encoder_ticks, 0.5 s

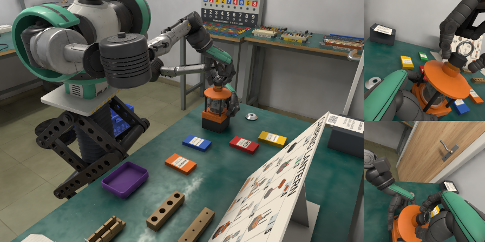R joints 102 23 -90 113 62 -72 64, 440 87 181, -1 0 -100, 86 51 0, 32, tips 15 24 125, 24 70 126, 6 70 125, -10 40 66, -22 40 59. L joints 7 26 -3 110 80 -66 12, 446 103 60, -23 -81 -53, -96 28 0, 70, tips 15 -6 126, 23 -91 127, 6 -91 125, -10 -43 56, -22 -42 51. Torso joints 235. Base. Camera 615 -797 561, -28 81 -52, 95 32 -1
3204,2308,1030,3330,2748,1227,2779,32,15,24,125,24,70,126,6,70,125,-10,40,66,-22,40,59,2125,2345,2017,3296,2954,1300,2182,70,15,-6,126,23,-91,127,6,-91,125,-10,-43,56,-22,-42,51,235,0,0,2048

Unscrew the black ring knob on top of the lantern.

3211,2132,1021,3223,2724,888,3272,7,15,31,125,24,63,126,6,64,126,-10,40,66,-22,39,59,2124,2343,2015,3293,2954,1302,2177,56,15,-30,124,23,-80,127,6,-78,124,-10,-43,56,-21,-41,52,237,0,0,2048
